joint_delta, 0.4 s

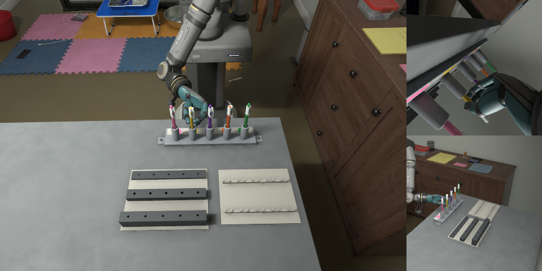R joints -14 53 -38 112 -33 -90 -54, 603 -51 84, 99 -16 0, 16 99 0, 6, tips 13 29 104, 20 47 105, 6 47 105. Torso joints 528. Base. Camera 1063 -21 602, -62 0 -79, 2 100 -2

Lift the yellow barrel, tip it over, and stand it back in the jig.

R490471487511485513511494t501507498i499498499m499497499
